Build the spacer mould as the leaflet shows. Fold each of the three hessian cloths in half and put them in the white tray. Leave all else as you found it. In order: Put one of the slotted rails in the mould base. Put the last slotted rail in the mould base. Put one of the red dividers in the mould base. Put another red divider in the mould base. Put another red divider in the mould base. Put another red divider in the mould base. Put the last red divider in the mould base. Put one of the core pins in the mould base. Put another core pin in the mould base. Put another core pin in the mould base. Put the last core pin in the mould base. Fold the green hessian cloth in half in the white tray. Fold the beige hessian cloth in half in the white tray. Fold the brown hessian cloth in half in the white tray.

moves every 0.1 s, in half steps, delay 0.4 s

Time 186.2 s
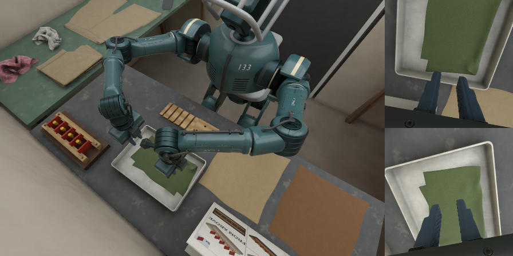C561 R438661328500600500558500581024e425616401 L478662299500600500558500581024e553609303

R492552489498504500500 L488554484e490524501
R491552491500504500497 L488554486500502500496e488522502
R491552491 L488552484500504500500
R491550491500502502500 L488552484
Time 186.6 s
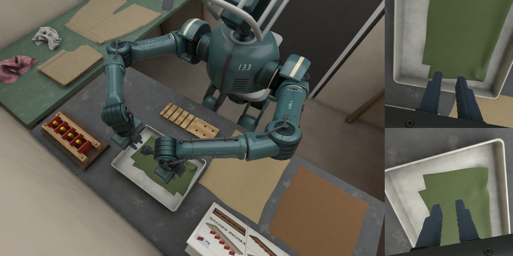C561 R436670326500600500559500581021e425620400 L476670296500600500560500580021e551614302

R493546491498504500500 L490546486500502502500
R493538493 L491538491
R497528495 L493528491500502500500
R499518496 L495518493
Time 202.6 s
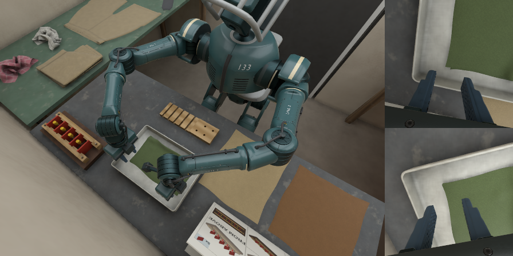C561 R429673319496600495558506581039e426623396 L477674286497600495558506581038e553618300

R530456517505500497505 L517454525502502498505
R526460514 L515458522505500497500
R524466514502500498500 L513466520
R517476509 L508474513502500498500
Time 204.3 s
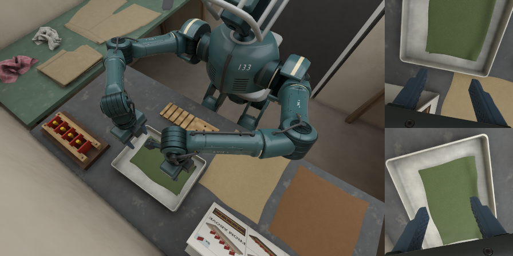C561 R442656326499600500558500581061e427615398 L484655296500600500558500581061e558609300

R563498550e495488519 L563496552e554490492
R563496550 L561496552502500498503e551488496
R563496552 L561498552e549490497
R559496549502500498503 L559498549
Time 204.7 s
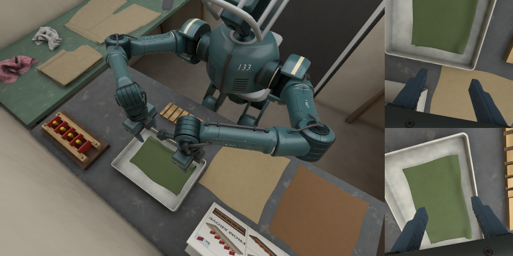C561 R451655333499600500558501581064e425614402 L493655304500600499558501581061e567607298

R554498542 L554498544
R545498535 L545496537
R534498527 L532498529
R523498520500500500500 L521500519
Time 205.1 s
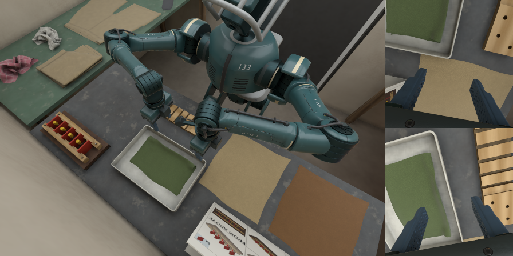C561 R466654345500600500558501581064e424611406 L507654316500600500558500581064e581605297

L511500510
R504500503 L504500503500500500500
hold
hold
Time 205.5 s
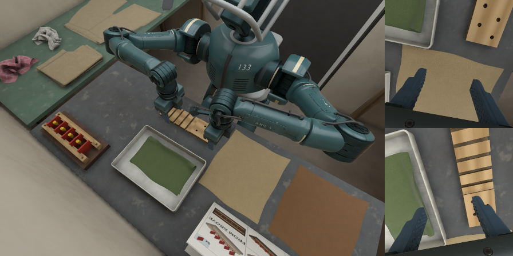C561 R474654352500600500558500581067e424610406 L515654322500600500558500581064e585605297

hold
B500503500
B500507500
B500513500
B500518500
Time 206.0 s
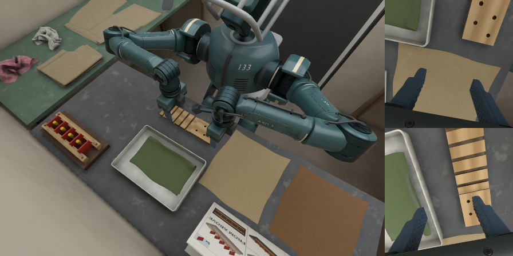C561 R476654353500600500558500581067e424610406 L517654324500600500558500581064e586605297

B500522500
B500526500
B500530500
B500533500
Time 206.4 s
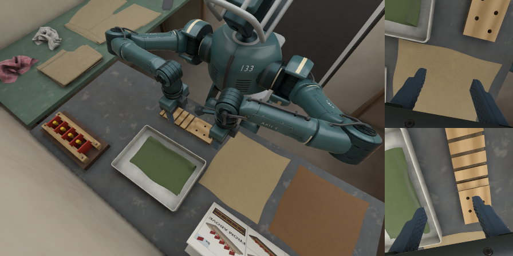C561 R479654351500600500558500581067e426610405 L519654322500600500558500581064e588605295

B500536500
B500537500
B500539500
B500538500
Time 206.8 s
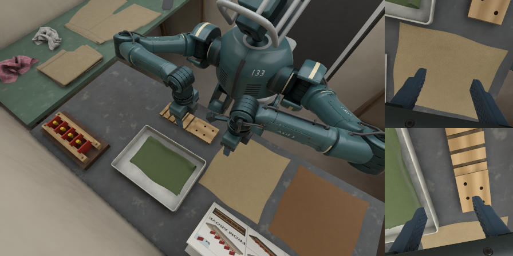C561 R488654344500600500558500581067e435610399 L529654315500600500558500581064e597605289

B500538500
B500537500
B500535500
B500533500
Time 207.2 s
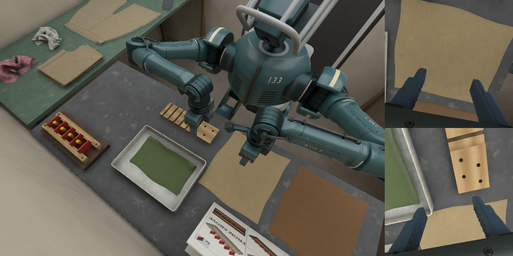C561 R501654335500600500558500581067e447610390 L541654306500600500558500581064e609605280

B500529500
B500525500
B500521500
B500516500
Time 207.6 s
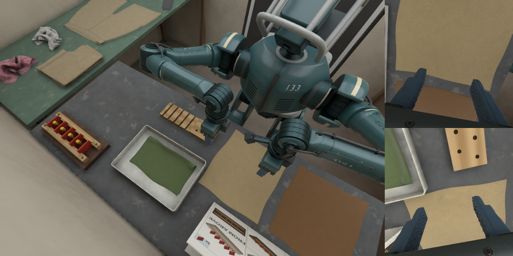C561 R513654326500600500558500581067e460610381 L554654297500600500558500581064e622605271

B500512500
hold
hold
hold
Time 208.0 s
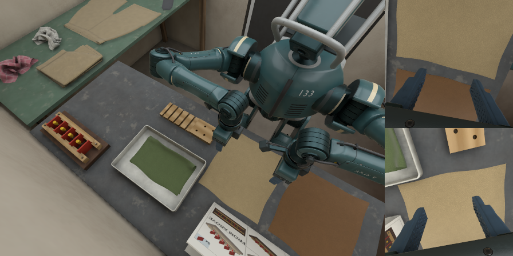C561 R521654320500600500558500581067e469610374 L562654291500600500558500581064e631605265

hold
hold
R500512500 L500512500
R500524502 L500524500
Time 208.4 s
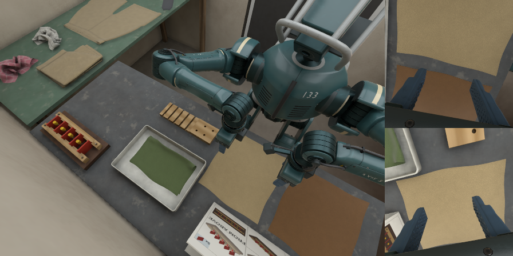C561 R523654319500600500558500581067e472610373 L564654290500600500558500581064e633605263

R502540502 L500542500
R502552502 L502554502
R502562502 L502564502
R502566502 L502568502
R502568502 L500570500e495526493
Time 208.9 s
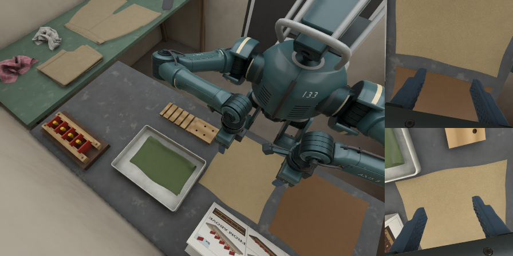C561 R523656319500600500558500581067e471611373 L564656290500600500558500581064e633606263

R504568503 L500570500
R504568503 L500570502
R502566500 L500568502
R502560502e499524496 L500560502
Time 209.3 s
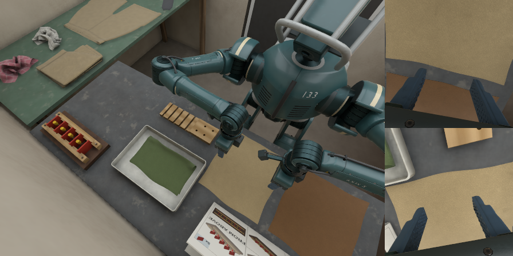C561 R523670320500600500558500581067e469619372 L564670290500600500558500581064e633613260

R502550502 L502552502
R502536502 L502538502
R500524500 L502526500
R500512500 L500512500
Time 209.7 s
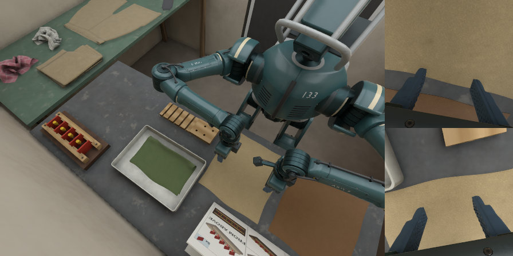C561 R524684320500600500558500581067e469625371 L564685291500600500558499581064e631620259

hold
hold
hold
R500502500 L500500500
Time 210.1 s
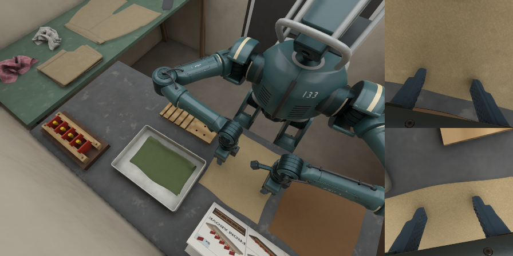C561 R524691320500600500558500581067e469628370 L564692291500600500559499581064e630623258

R500504500 L500504500
R500506500 L500506500
R500506500 L500508500
R500508500 L500508500
R500508500 L500508500
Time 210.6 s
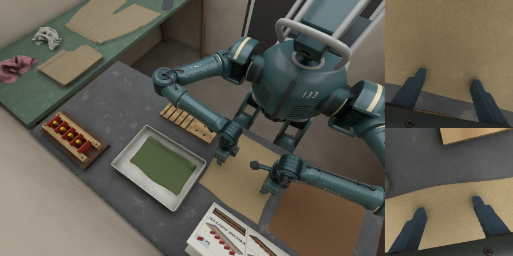C561 R524692320500600500558500581067e469628370 L564692291500600500558500581064e630623258

R500506500 L500506500
R500508500500500500497 L500508500
hold
hold
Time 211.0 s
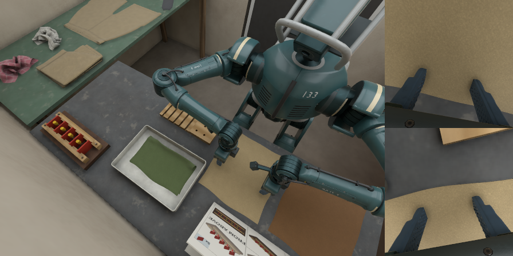C561 R524693320500600500558500581067e469629370 L564694291500600500558500581064e630624258

hold
R500506500
L500506500
hold
R500506500500500498490 L500506500500500500490
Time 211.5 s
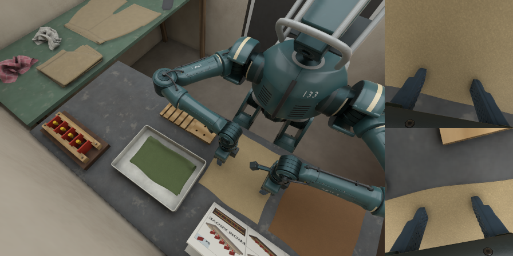C561 R524693320499600500558501581064e469629370 L564694291500600500559500581064e630624258

R500506500500500498490 L500506500500500500490
R500506500500500500490 L500506500500500500490
R500506502502500500490 L500506500500500502490
R500508502502500500490 L500506498500500500490
R498506500500500498490 L500508498500500500490
R500506500500500498490 L500506498500500500490
